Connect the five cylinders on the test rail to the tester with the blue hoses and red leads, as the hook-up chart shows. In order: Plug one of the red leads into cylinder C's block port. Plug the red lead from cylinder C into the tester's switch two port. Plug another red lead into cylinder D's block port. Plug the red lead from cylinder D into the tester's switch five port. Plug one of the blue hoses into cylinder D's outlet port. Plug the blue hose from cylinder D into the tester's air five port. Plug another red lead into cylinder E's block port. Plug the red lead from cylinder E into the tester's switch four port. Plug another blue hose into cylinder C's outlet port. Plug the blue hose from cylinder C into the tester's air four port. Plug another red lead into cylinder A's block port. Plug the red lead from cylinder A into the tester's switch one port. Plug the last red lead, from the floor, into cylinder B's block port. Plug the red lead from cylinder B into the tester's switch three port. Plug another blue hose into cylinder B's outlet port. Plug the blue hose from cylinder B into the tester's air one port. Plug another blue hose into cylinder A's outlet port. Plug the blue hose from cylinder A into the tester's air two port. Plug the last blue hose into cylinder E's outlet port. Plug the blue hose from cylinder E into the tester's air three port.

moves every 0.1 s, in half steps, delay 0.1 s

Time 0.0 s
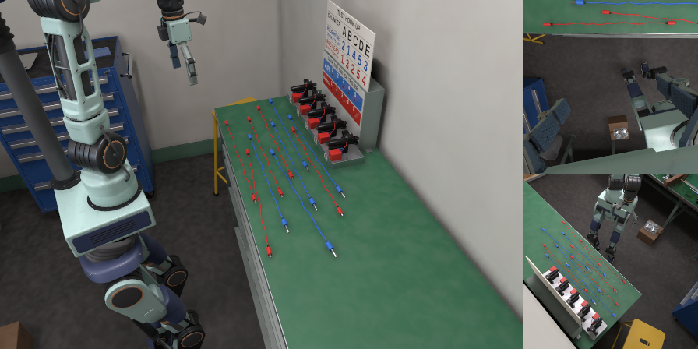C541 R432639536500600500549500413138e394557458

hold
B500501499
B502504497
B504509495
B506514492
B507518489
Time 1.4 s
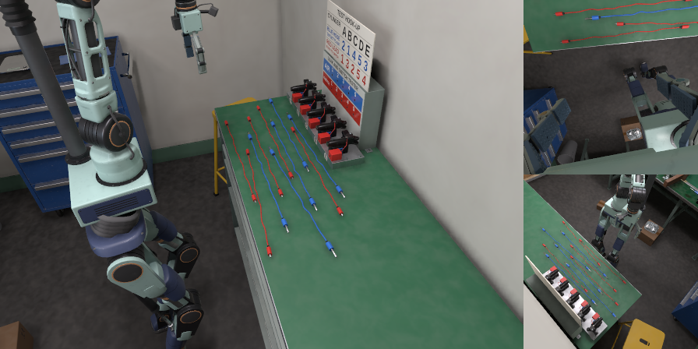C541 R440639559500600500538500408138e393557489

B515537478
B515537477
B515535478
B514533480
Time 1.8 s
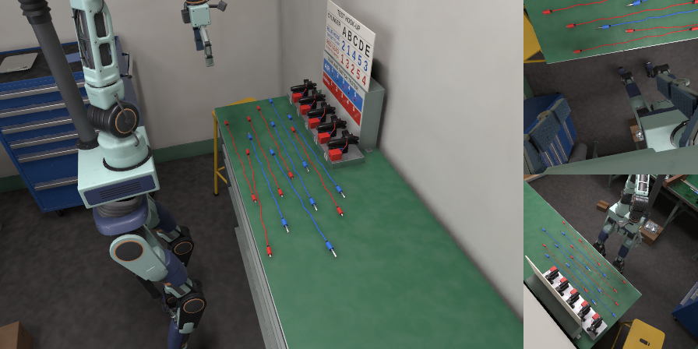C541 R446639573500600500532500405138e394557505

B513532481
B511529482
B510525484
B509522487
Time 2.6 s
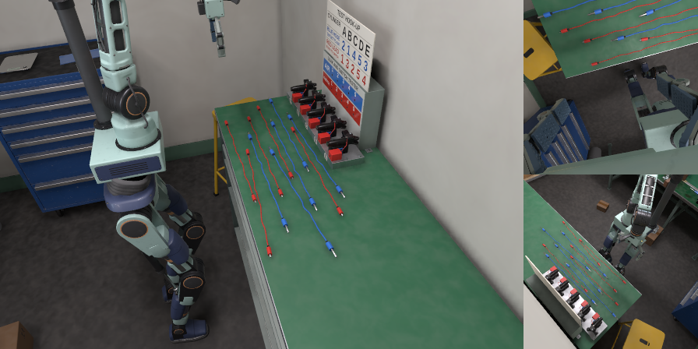C541 R455640589500600500523500403138e396557524

hold
hold
hold
hold
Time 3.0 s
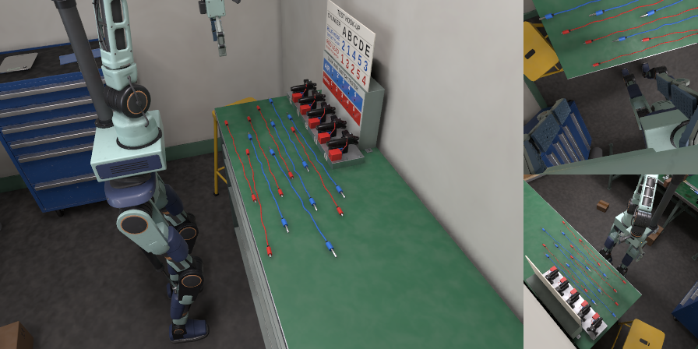C541 R455639590500600500523500403138e397557525

R514516501501490497493
R531534498501478495478
R552554497503464493500
R563570497505452492469
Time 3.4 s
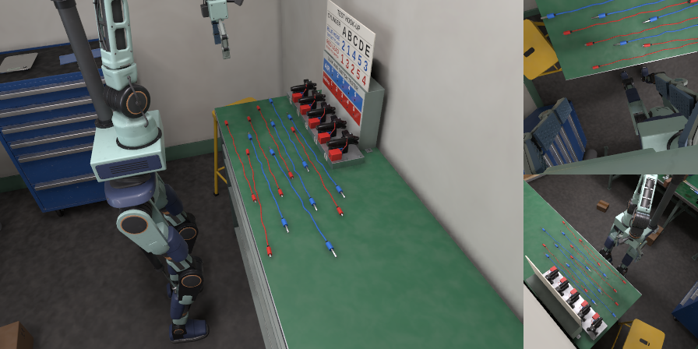C541 R460644589503600501534500406125e399558527

R572580496506446490500
R577582496507444489479
R578582498510444489500
R577584496511444491473
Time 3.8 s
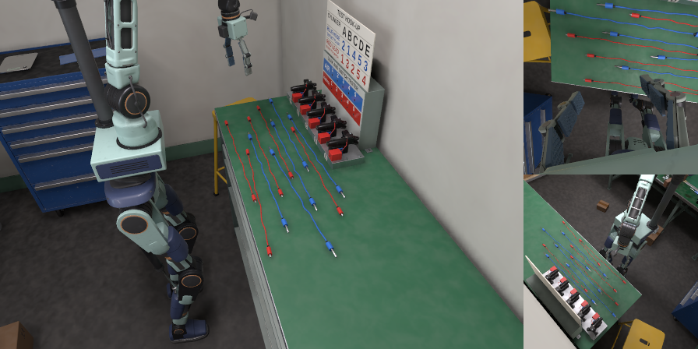C541 R476662589507599508569500427089e409560533

R577584496513444490500
R578584498514444492474
R578582498512444493500
R578582498513444495474
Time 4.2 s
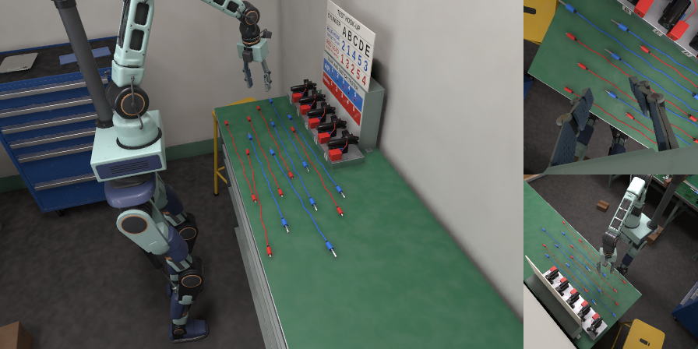C541 R493680588507598519593501462056e426567537

R578584498514444496500
R575582497515444498477
R571580498515448498500
R564580499513452499490
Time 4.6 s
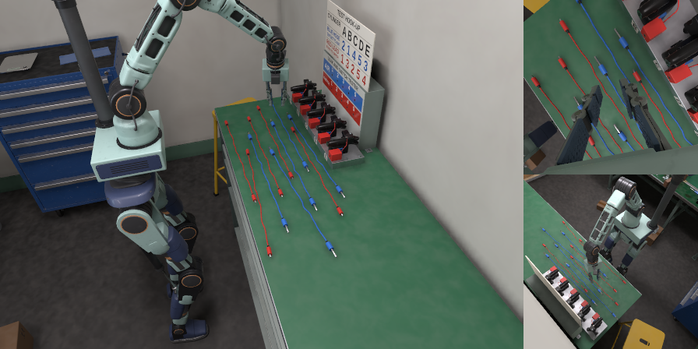C541 R507696587499596528600501499030e445578535

R542568501509468499500
R520550502506486499500
R505524501
hold
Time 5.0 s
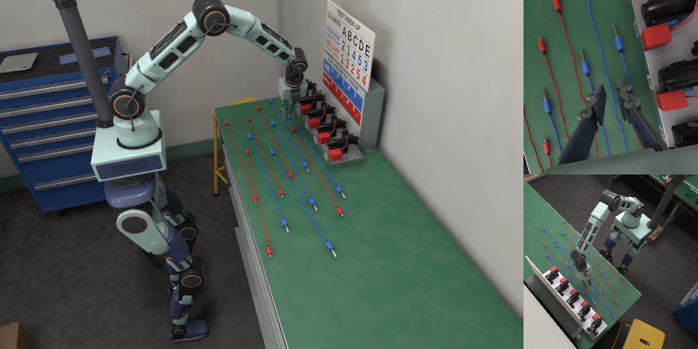C541 R517712587491594533597501524020e460594531

hold
hold
R512518497499500498500
R522536494
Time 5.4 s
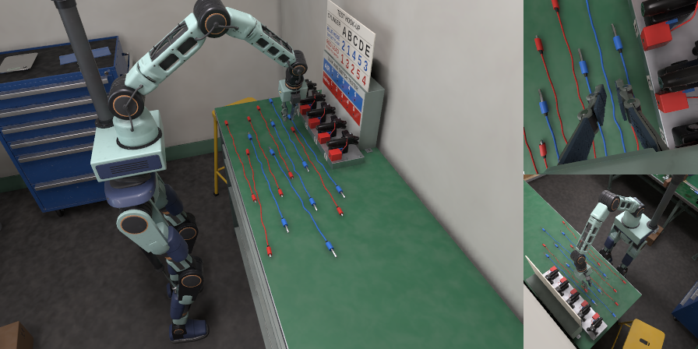C541 R517712587492594534597500524020e461595531

R522546494
R516546495
R508540498
R503530501
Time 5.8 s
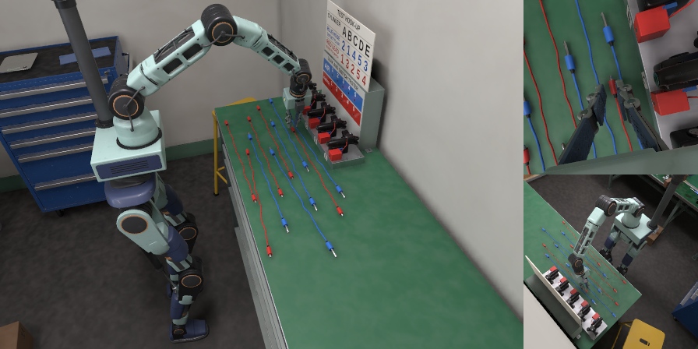C541 R521722585492594533597500524020e466603532

R501516502
hold
hold
R500502500500500500481
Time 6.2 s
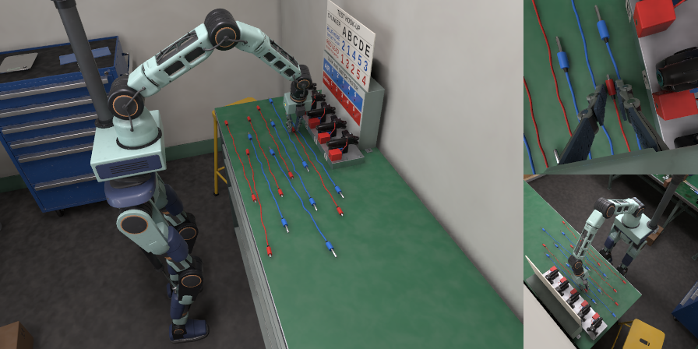C541 R522725585492594533597499524019e466604532

hold
hold
hold
hold
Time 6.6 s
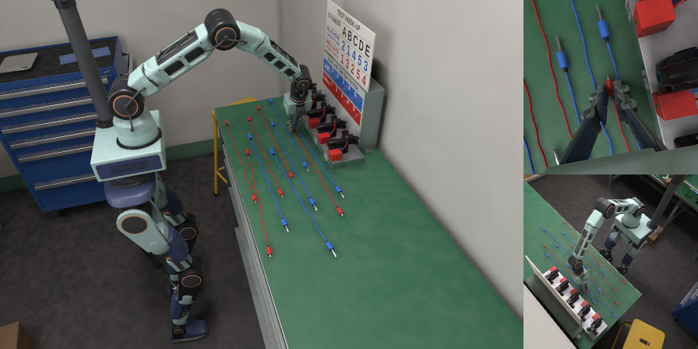C541 R522725585492594533597499524012e466604532

hold
hold
hold
hold
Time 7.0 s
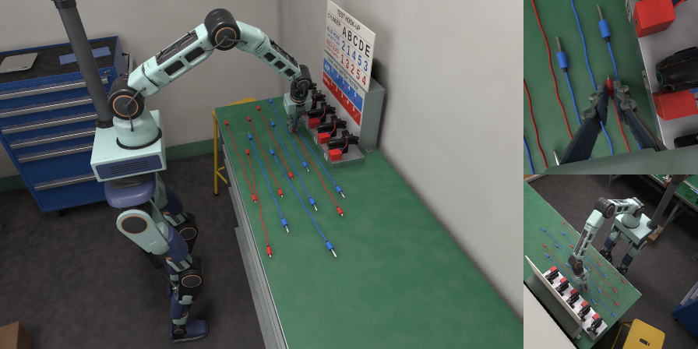C541 R522725585493594533597499524012e466604532

R498480501
R499460505500502500500
R494452529500518500500e472464524
R484458556498536501500
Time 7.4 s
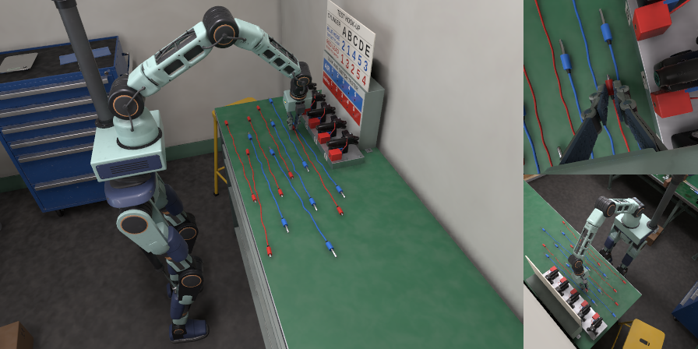C541 R522719586493594534598499522012e463599533

R481468577498546501500
R479480578500550500500
R483488554500552500500
R488488526500554500500
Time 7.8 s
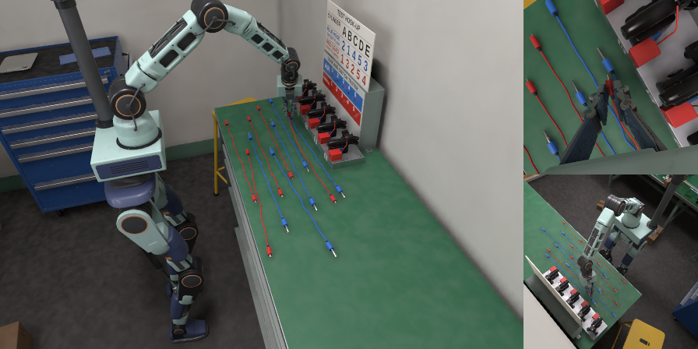C541 R517713602505594534599500486012e454592545

R494490490500552500500
R498492462500552500500
R500492449500552500500
R499492447498554501500
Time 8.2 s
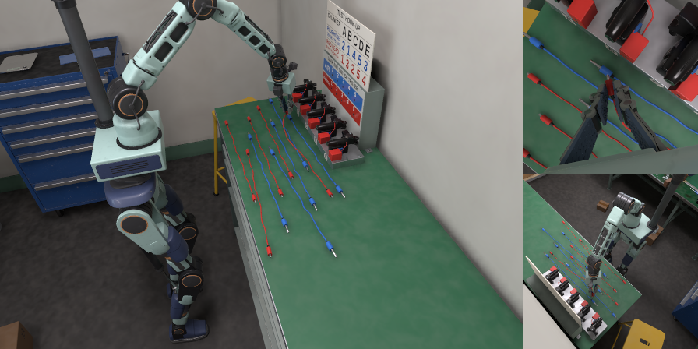C541 R516712600516594530588500453012e448587548

R498494450498552501500
R498494450498552501500
R498492450498552501500
R501496451498552501500
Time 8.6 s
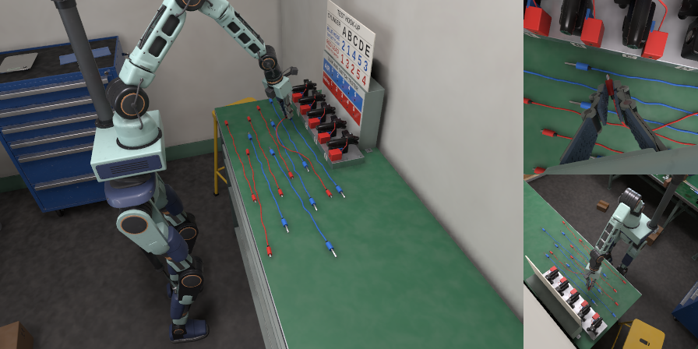C541 R516710587527594521558501419012e438581552

R517512458497548499500
R532526467497540499500
R536532483500528500500
R531526493500514500500
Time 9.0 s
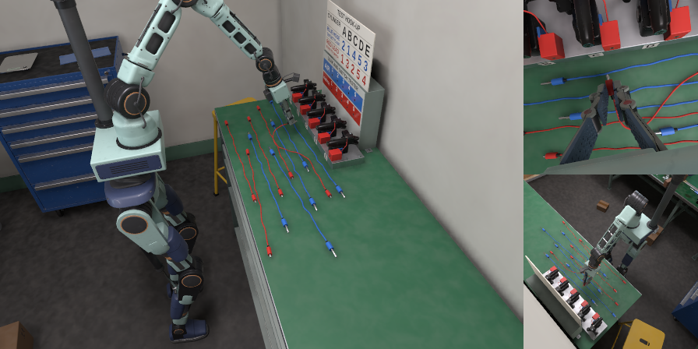C541 R520713579532594510529500404012e438585560

R517516497
hold
hold
hold
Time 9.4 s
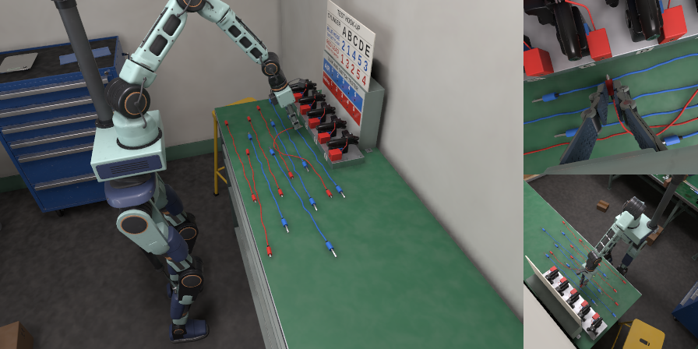C541 R523716579532594509525500403012e440587561

hold
R508498502501502497500
R514498503501504497500
R515498505
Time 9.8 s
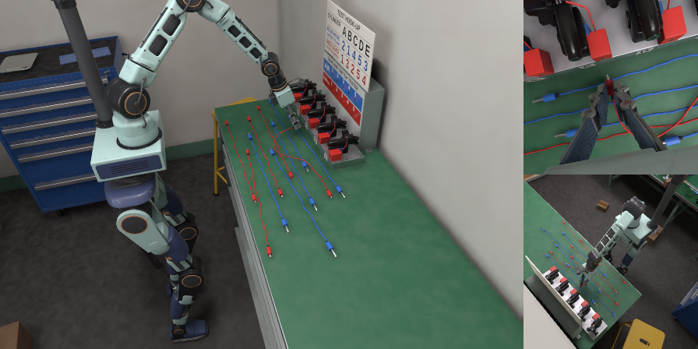C541 R524715579533594509525500403012e440587561

R515498505
R516498504
R516498504
R515500505
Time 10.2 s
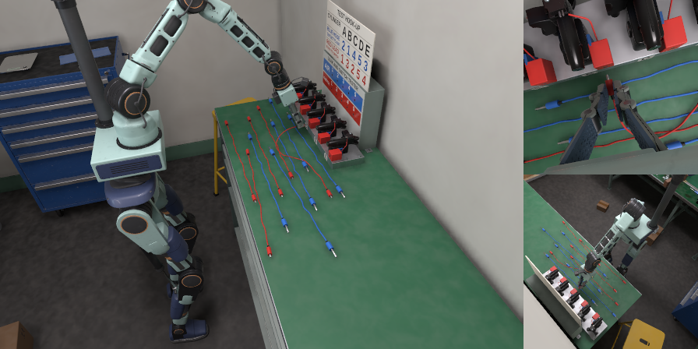C541 R527715580534594508524500403012e441589562

R516500504
R518500503501500497500
R518498503
R524496505
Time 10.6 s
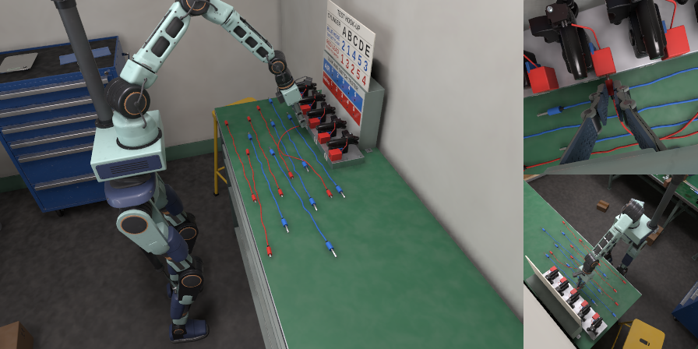C541 R530715581534594509524500403012e443591562

R529496506e508514509
R526496505
R521498504
hold
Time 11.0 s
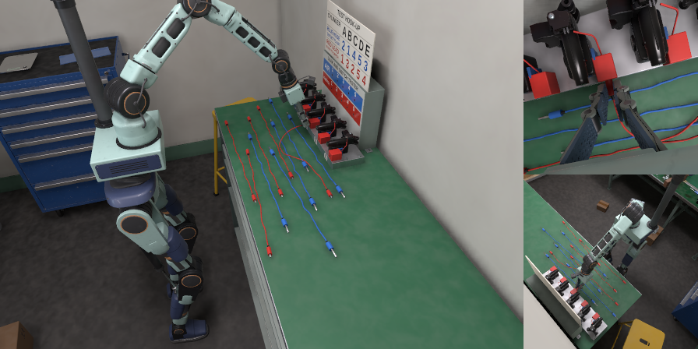C541 R532715581532594508524500403012e444593564

hold
R507498500
R497500499501500495500
R495500499
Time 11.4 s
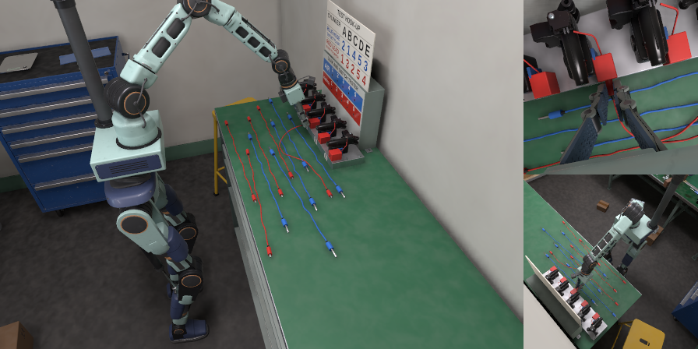C541 R532715581533594509524500403012e443593564

hold
hold
R496500498499500503510
R496500498498500501508
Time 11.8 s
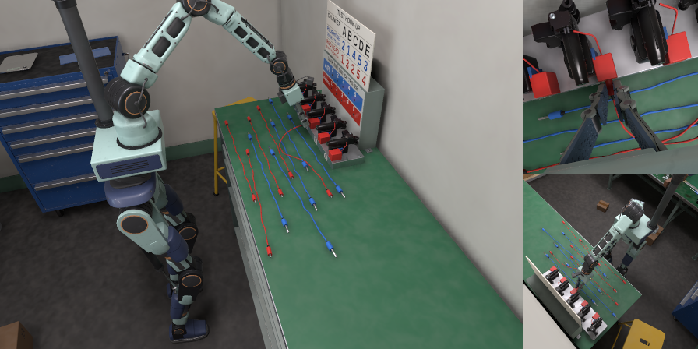C541 R532715581534594509524501403012e443592563

R495500499500500500500
hold
R500500500
hold
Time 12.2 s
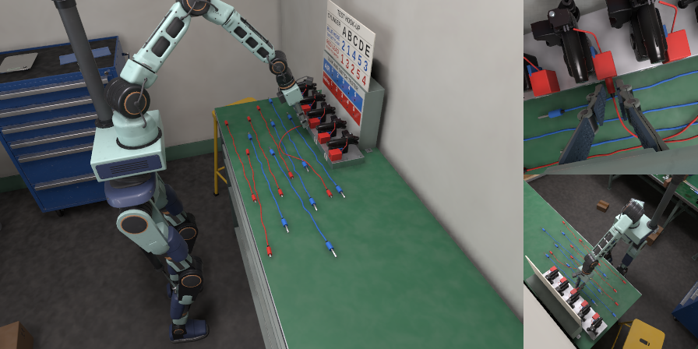C541 R531715581534594509524501403020e443591563

hold
R493482497500502500496
R485462490500506500500
R479452473500522500500
R481452453499542498504
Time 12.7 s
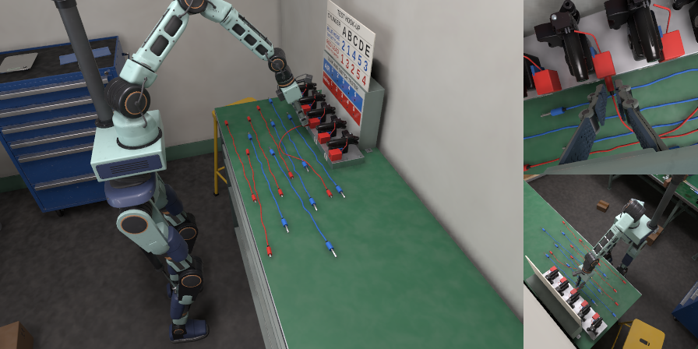C541 R529710579535593508520501402016e437587563

R488460440499552498500
R491466431500554500500
R501480416498556501500
R513492404498556501500
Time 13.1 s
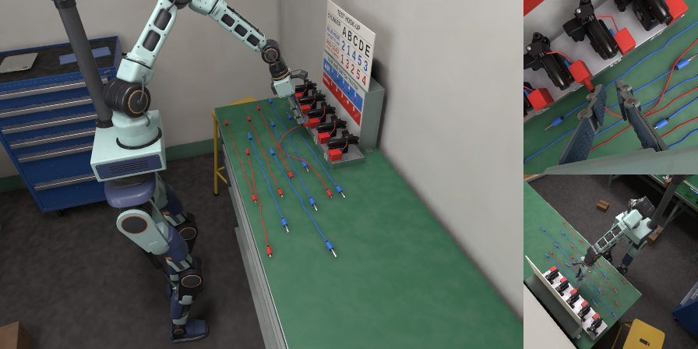C541 R526701565536593495482501402020e430585568

R524506392498556501500
R531514384498554501500e541542510
R532518378497552499500e551548504
R534518382499552498500e557550494
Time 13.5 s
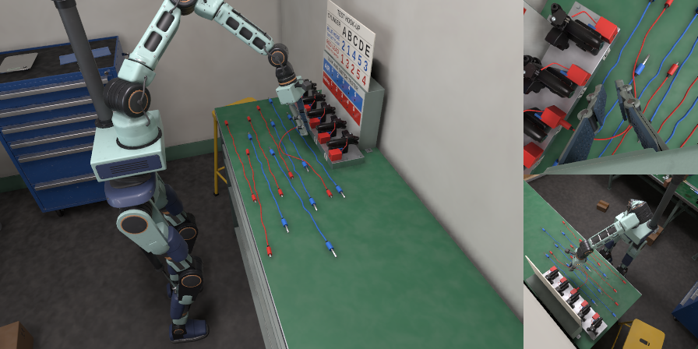C541 R531703542529594480444500417020e438594570

R533520380500552500500e564554485
R534520382500550500500
R534520385499550498500
R533520383499550498500
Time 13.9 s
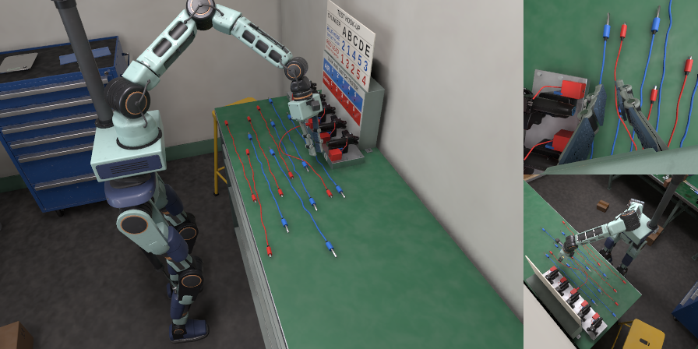C541 R538706519521594472419500441020e449603566

R530522389499548498500
R526524403499542498500
R517530439500526500500
R508532474500510500500
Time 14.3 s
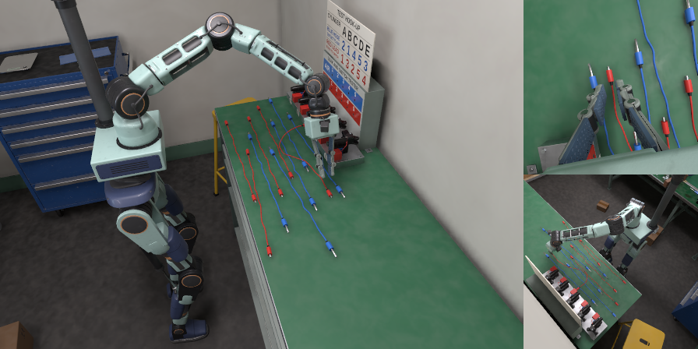C541 R544712493508593465403500477020e466618553

R503522493499504498500
hold
hold
hold
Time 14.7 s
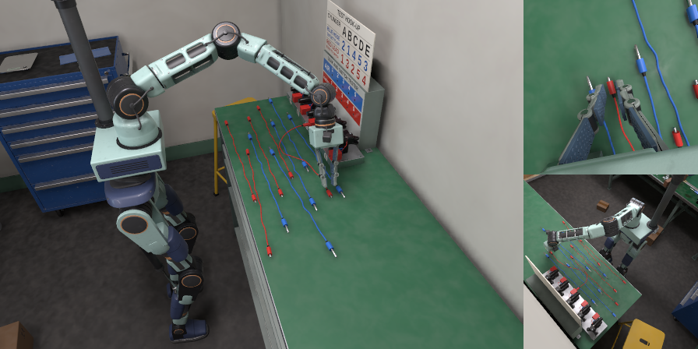C541 R545716491507593465402500480020e467620553

hold
R501522502502494499500
R504542502502490499500
R503546501
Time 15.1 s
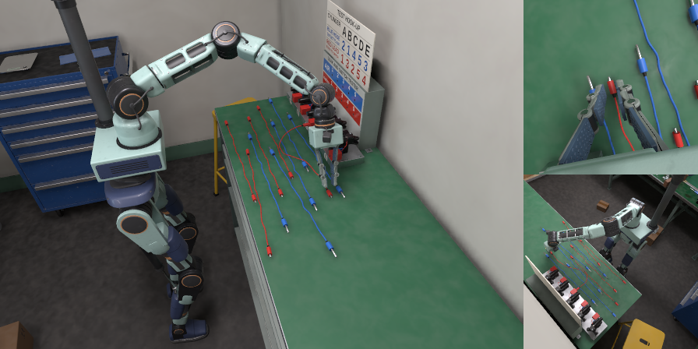C541 R545719491509594466403501477020e467621552

R501534502500498500500e505522504
R500520500
hold
hold
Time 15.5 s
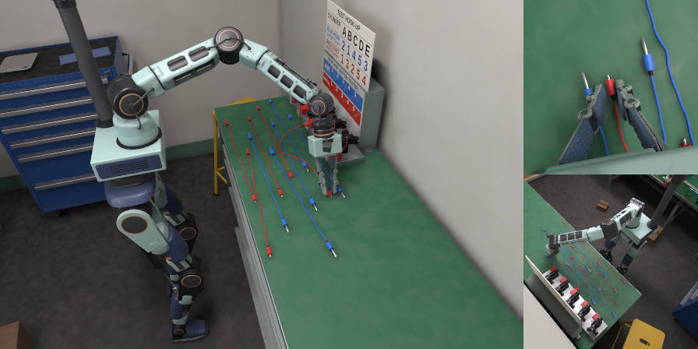C541 R546725491509593466403501475020e468625553

R500500500500500500480
hold
hold
hold
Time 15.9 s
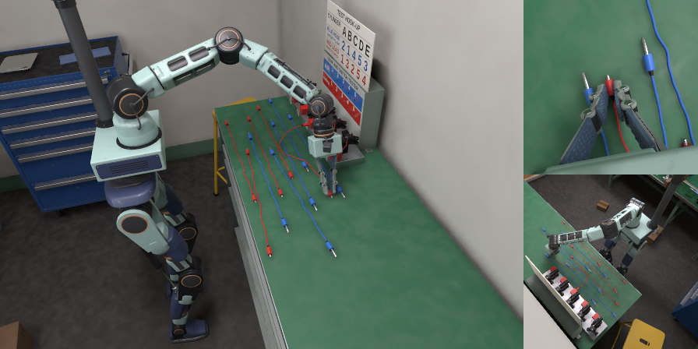C541 R546725491509593466403501475012e468625553

hold
hold
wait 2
R497480507
R494458517500496500500
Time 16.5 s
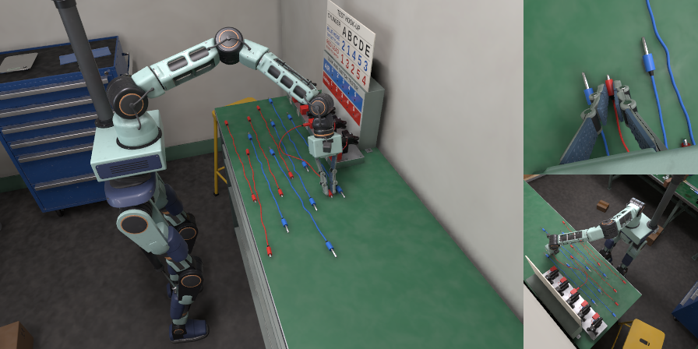C541 R546725491509593466403501475012e468623553

R487446545500484500500
R478444573500470500500
R471452596500460500500
R467460606498454501500
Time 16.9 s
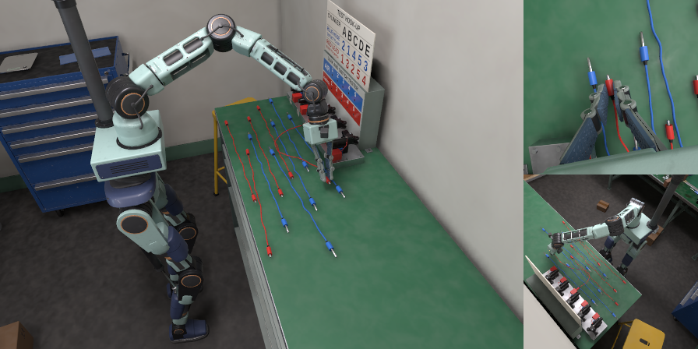C541 R542713504516593468409502459012e457609561

R468464607498450501500e430440539
R469464612499450503500
R468462610499450503500
R468462610501450502500
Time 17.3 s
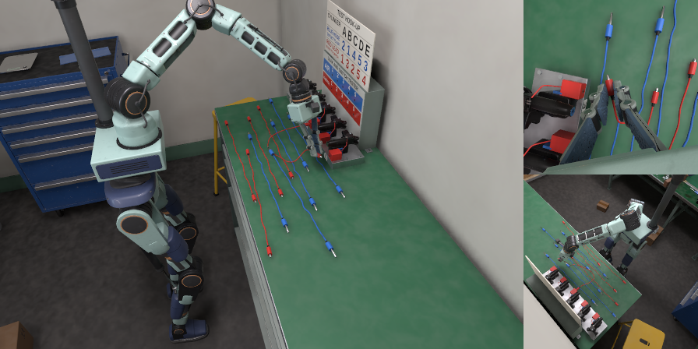C541 R535705528527593475430501429012e442596568

R467464613501448502500
R467464613501448502500
R469464612500450500500
R469464609500450500500e455464494
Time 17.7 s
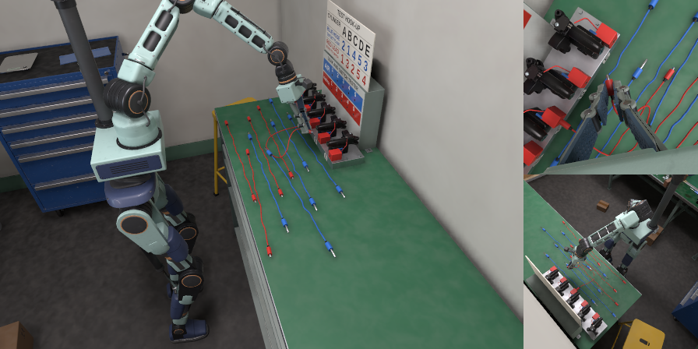C541 R529698549533593486459501409012e432587568

R479466613501450502500e468474493
R492472616501450502500
R519484614501454502500
R546496605500462500500
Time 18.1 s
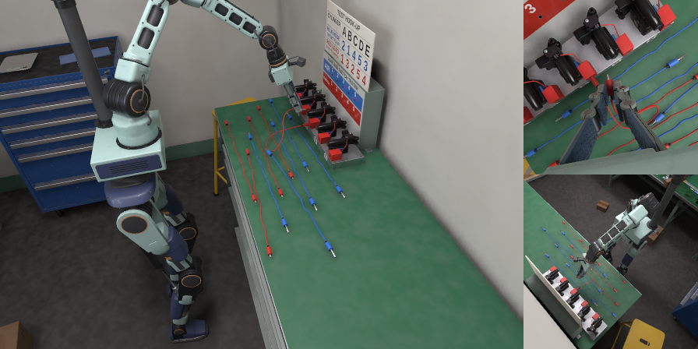C541 R525691574536593498496500400012e425581567

R572508594502468499500
R589518580502476499500
R593522563504482500500
R587522553503488498500
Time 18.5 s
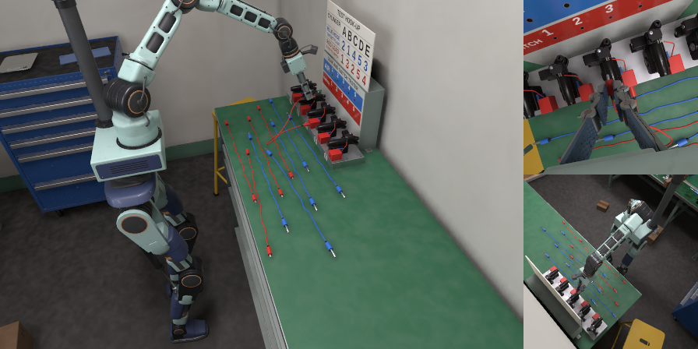C541 R541692597534594507522499402012e441596570

R569518534503494498500
R550514517
R528508504
hold
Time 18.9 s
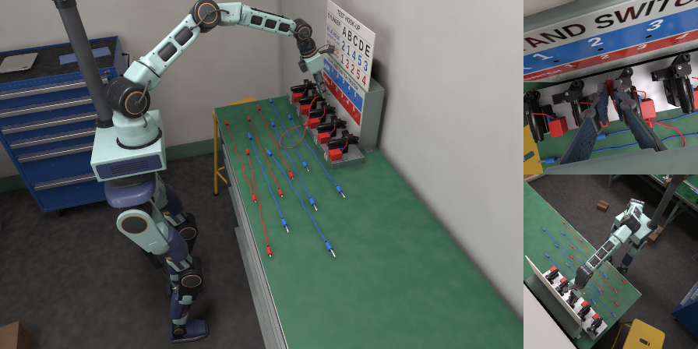C541 R554696603534594509526500403012e450608569

hold
hold
R509500499
R518500499497500499500
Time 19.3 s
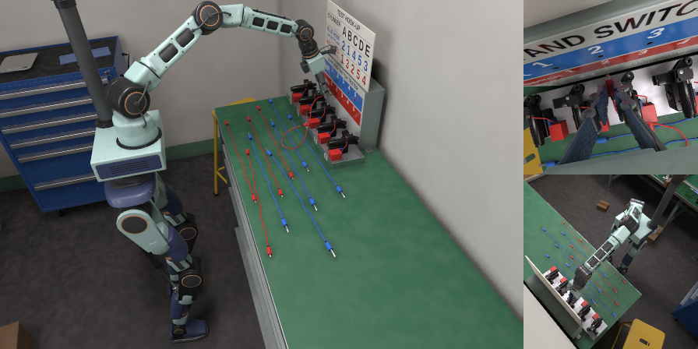C541 R555696603535593510526501403012e450607569

R521500499
R517500501
R517498501502500499500
R518498503
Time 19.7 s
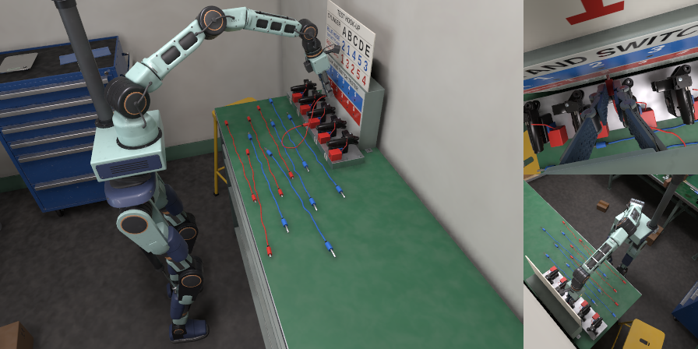C541 R559696603535593509526499403012e454612568

R521498504
R525498506
R524498505
R519498505
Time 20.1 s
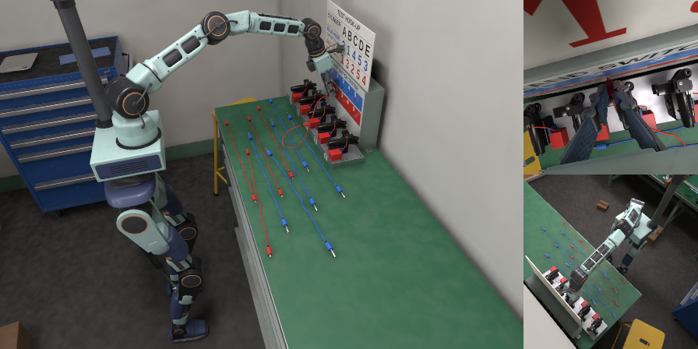C541 R561695604533594509526500403012e457617567

hold
hold
hold
R505498501
R497500499
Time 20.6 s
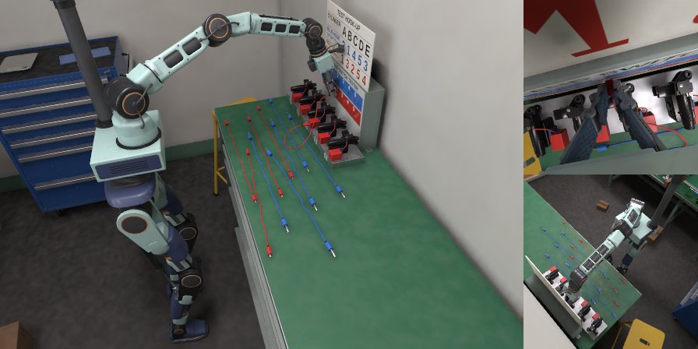C541 R561695604533594509526500403012e456616567

R496500500
hold
hold
R497498499498500501510
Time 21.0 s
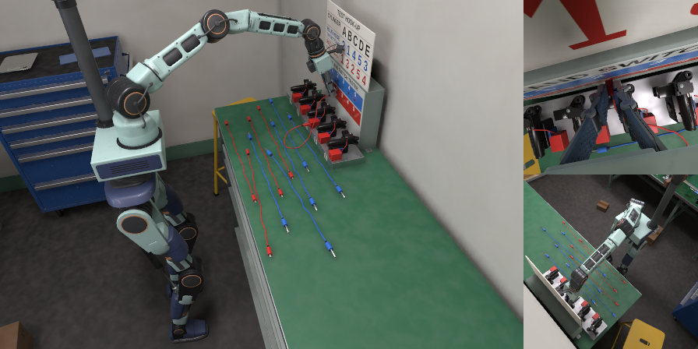C541 R561696604535593509526500403012e455614568

R497498499500500500508
hold
hold
hold
